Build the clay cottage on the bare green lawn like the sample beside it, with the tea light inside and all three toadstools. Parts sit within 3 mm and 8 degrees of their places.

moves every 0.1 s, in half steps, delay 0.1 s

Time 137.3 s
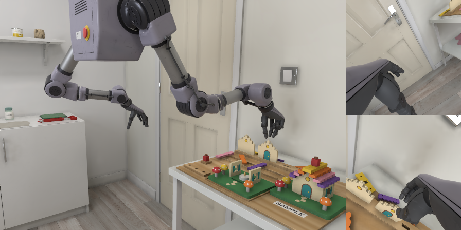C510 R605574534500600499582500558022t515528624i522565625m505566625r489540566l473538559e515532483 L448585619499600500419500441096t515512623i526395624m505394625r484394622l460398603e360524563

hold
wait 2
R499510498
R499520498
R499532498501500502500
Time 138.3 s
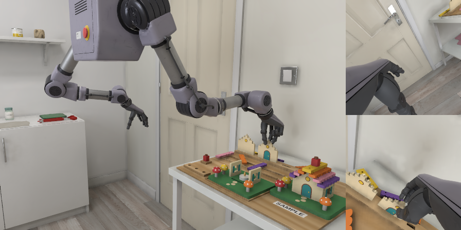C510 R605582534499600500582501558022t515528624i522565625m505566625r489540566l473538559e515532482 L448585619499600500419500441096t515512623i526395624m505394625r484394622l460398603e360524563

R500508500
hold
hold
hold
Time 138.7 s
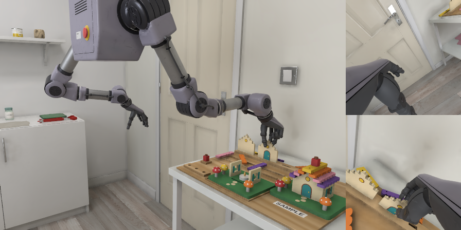C510 R605584534499600500582500558022t515528624i522565625m505566625r489540566l473538559e515532482 L448585619499600500419500441096t515512623i526395624m505394625r484394622l460398603e360524563

Ri500499500m500499500
Rt500504500i500496500m500495500
Ri500496500
Ri500495500m500495500
Rt500503500i500495500m500495500
Rt500503500i500495500m500495500
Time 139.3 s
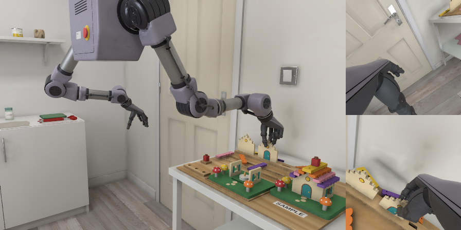C510 R605584534499600500582500558014t515532624i522561625m505561625r489540566l473538559e515532482 L448585619499600500419500441096t515512623i526395624m505394625r484394622l460398603e360524563

Rt500503500i500495500m500495500
Rt500503500i500495500m500495500
Rt500499500i500495500m500497500
R500502500t501505499i500498499m500498499
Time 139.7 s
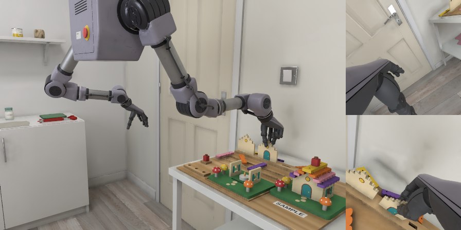C510 R605584534499600500582500558006t515534624i521555626m505555626r489540566l473538559e515532482 L448585619499600500419500441096t515512623i526395624m505394625r484394622l460398603e360524563

Rt502517494i500494497m500494496r500500497l500500498
Rt503527489i499490495m500490494
Rt503527488i499487494m500488493r500500497l500500497
Ri499486494m500487493r500500497
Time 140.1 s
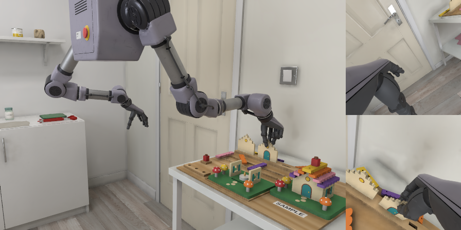C510 R605584534499600500582500558003t515536624i521554625m505554625r489540564l473538558e515532482 L448585619499600500419500441096t515512623i526395624m505394625r484394622l460398603e360524563

Rt504525489r500500497l500500498
Rr500500497l500500498
Rr500501497l500500498
R500498500
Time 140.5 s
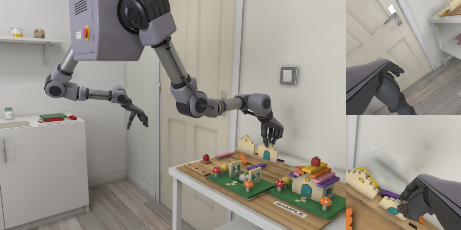C510 R605584534499600500582500558002t515537623i521554625m505554625r489540560l473538555e515532482 L448585619499600500419500441096t515512623i526395624m505394625r484394622l460398603e360524563

R500494500r500501497l500501498
R499486498
R490468488
R477452473r500501499l500501498
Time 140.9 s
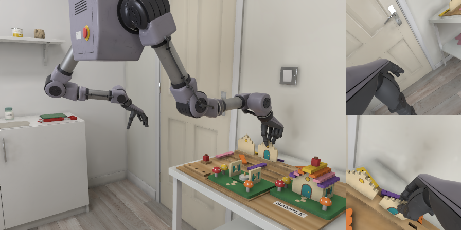C510 R605582534500600500582500558002t515537623i521554625m505554625r488542557l473539553e514533481 L448585619499600500419500441096t515512623i526395624m505394625r484394622l460398603e360524563

R455448447502500499500
R434456422
R421466407
R419468404500498500500
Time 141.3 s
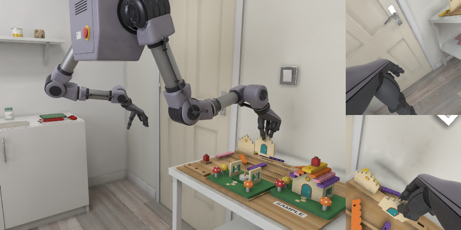C510 R594572521501600501582499557002t515537623i521554625m505554625r488542556l472540551e502540469 L448585619499600500419500441096t515512623i526395624m505394625r484394622l460398603e360524563

R419468401502500499500
R420468402502500499500
R420470402
R420472402500500500500
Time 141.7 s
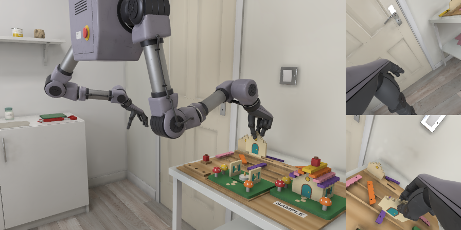C510 R578566501502600502582497558002t515537623i521554625m505554625r488542556l472540551e489544446 L448585619499600500419500441096t515512623i526395624m505394625r484394622l460398603e360524563

R418476399502500499500
R419490404
R430528418
R447568437
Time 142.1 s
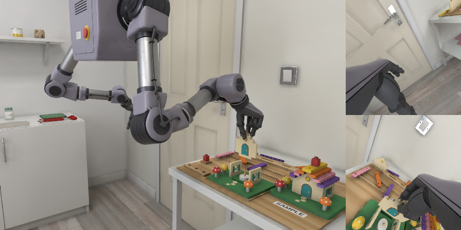C510 R564562484504600503582495558002t515537623i521554625m505554625r488542556l472540551e481538420 L448585619499600500419500441096t515512623i526395624m505394625r484394622l460398603e360524563

R469584466503500500500
R487576488
R497552497
R500526500
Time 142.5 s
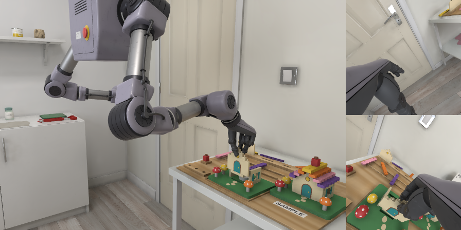C510 R556578475503600504582495558002t515537623i521554625m505554625r488542556l472540551e470532410 L448585619499600500419500441096t515512623i526395624m505394625r484394622l460398603e360524563

R502508499
hold
hold
hold
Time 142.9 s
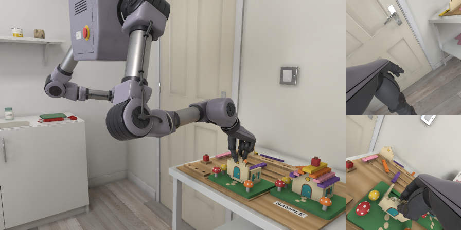C510 R556580475503600504582495558002t515537623i521554625m505554625r488542556l472540551e470533410 L448585619499600500419500441096t515512623i526395624m505394625r484394622l460398603e360524563

hold
R501500502499498498500
hold
R503500503500498500500
R503500503501496502500
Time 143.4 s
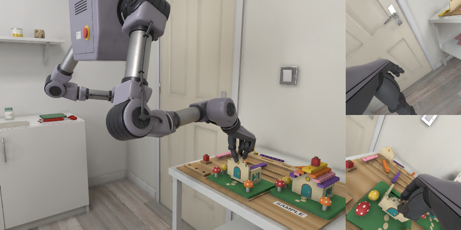C510 R557580475504600503581495558002t515537623i521554625m505554625r488542556l472540551e470533410 L448585619499600500419500441096t515512623i526395624m505394625r484394622l460398603e360524563

R503500503
R504500502498496501500
R503502503
hold
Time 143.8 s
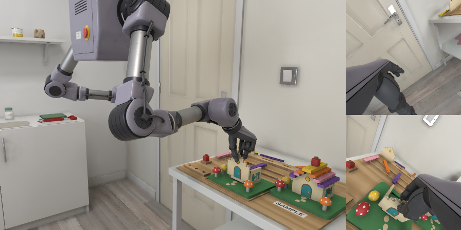C510 R557580476503600503579496561002t515537623i521554625m505554625r488542556l472540551e472533411 L448585619499600500419500441096t515512623i526395624m505394625r484394622l460398603e360524563

R500502500
R500502500500498500500
R500504500
R500504500
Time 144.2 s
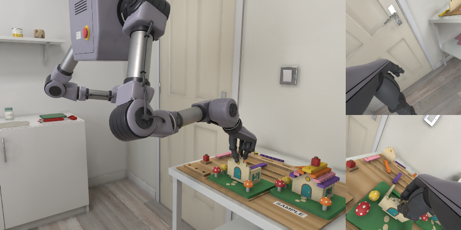C510 R557581476503600503579496561002t515537623i521554625m505554625r488542556l472540551e472533411 L448585619499600500419500441096t515512623i526395624m505394625r484394622l460398603e360524563

R500506500
R500508500
R503510500
R501510502
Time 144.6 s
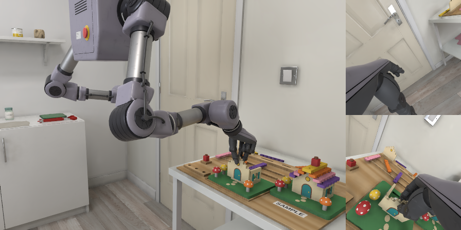C510 R557582476503600503579496561002t515537623i521554625m505554625r488542556l472540551e472533411 L448585619499600500419500441096t515512623i526395624m505394625r484394622l460398603e360524563

R500508500
hold
hold
hold
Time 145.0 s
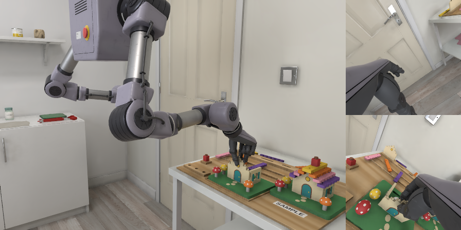C510 R558584476503600503579496561002t515537623i521554625m505554625r488542556l472540551e471534412 L448585619499600500419500441096t515512623i526395624m505394625r484394622l460398603e360524563

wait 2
Rt501513496i499492497m500494497
R500498500t500499500i500499500m500499500
Ri500501500m500501500
hold
Rt500500499i500501500m500501500
Ri500501500m500501500
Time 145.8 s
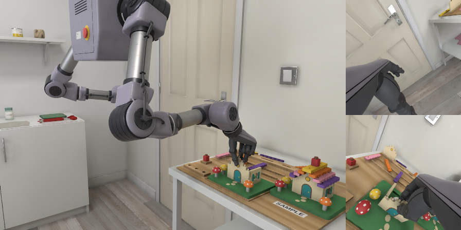C510 R557583476503600503579496561006t515535624i521556626m505555625r488542556l472540551e471534412 L448585619499600500419500441096t515512623i526395624m505394625r484394622l460398603e360524563

Rt500496500i501505500m500505500
Rt500493501i501508500m500508500r500498505l500499504
Rt500495501r500499505
Rt500498501r500500506l500499505
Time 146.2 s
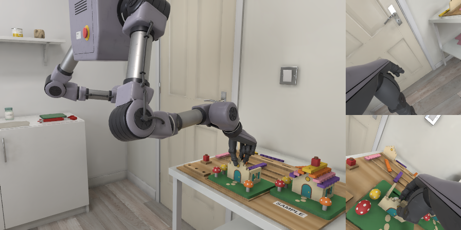C510 R557583476503600503579496561017t515530624i522562626m505562625r488541559l473539553e471534412 L448585619499600500419500441096t515512623i526395624m505394625r484394622l460398603e360524563

R500498500m500502500r500499505l500499505
R500494500i500501500r500499505
R500486500m500501500
R501464502l500500501
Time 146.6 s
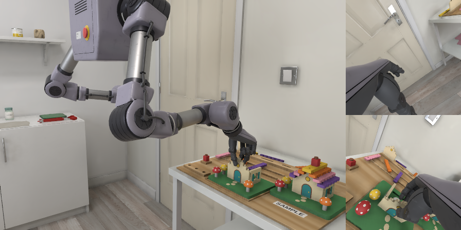C510 R557582476503600503579496561021t515529625i522565626m505565625r489540566l473538559e472533411 L448585619499600500419500441096t515512623i526395624m505394625r484394622l460398603e360524563

R506440510
R522436539500502500500
R540446569498502501500
R552468595
